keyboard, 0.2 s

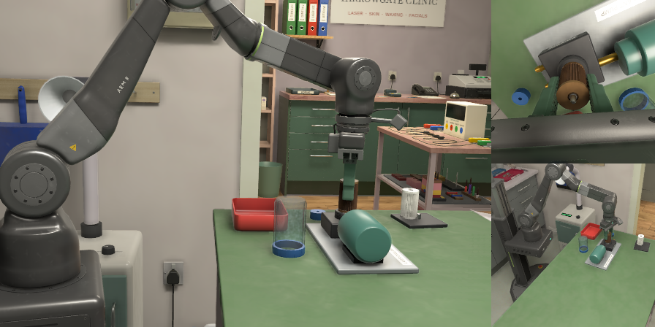R 212 257 1079, 0 100 0, -21 0 -98, 35. Camera 352, 1 19 98, 100 -3 0

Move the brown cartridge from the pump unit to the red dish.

> r8 x4
